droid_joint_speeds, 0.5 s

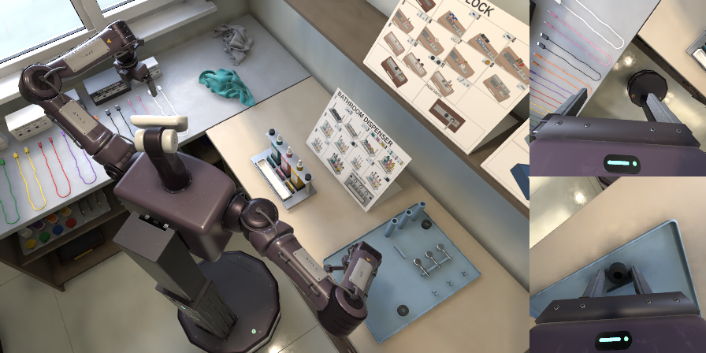R joints 86 117 -128 113 -50 -13 -41, 174 -497 799, 0 0 -100, 85 53 0, 48. L joints -2 136 1 104 -74 44 112, 398 442 1180, 0 0 -100, 0 -100 0, 110. Torso joints 767. Base. Camera -271 -475 2190, 44 28 -86, 44 -89 -6

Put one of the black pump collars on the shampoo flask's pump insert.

[0.00, -0.01, 0.00, 0.00, -0.01, 0.00, 0.01, 0.77, 0.00, 0.00, 0.00, 0.00, 0.00, 0.00, 0.00, 0.00, 0.000, 0.000, 0.000, 0.000]
